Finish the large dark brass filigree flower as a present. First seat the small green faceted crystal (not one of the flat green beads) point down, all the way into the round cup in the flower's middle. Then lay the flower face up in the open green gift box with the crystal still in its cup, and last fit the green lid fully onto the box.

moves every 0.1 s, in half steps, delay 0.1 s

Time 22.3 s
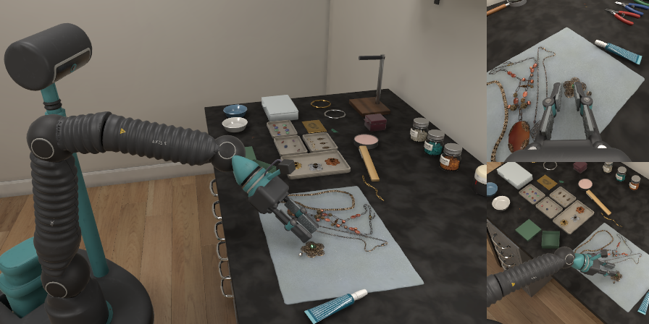C530 R521648426569558456446500416021e386605462

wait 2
R503500488
R507500478
R508502474
R507502478
R504502486
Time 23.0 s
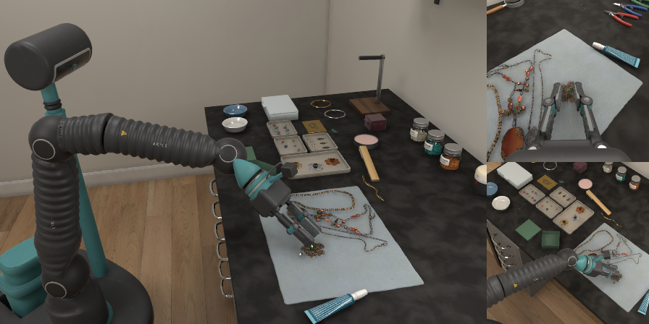C530 R522648422568558456446500416021e387605461

hold
hold
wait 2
R500502500
R500506500
R501508498
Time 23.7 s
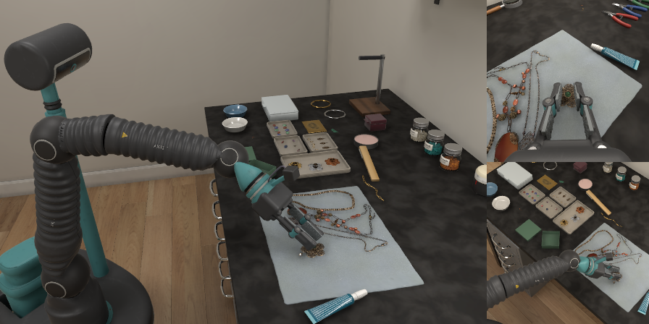C530 R522649420569558456446500416021e388605461

R501510498
R500508500
R500506500
R500504500
R500504500
